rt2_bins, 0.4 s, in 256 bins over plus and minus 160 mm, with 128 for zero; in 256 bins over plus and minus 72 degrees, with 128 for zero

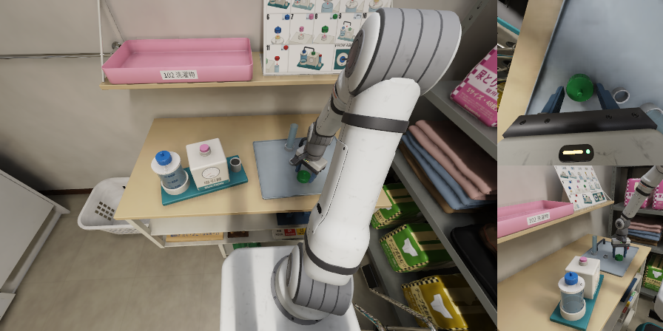R 452 -107 802, 0 0 -100, 80 60 0, 62. Camera 0 146 1443, 62 -3 -78, -5 -100 0

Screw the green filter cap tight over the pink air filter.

0 128 129 125 128 128 128 112
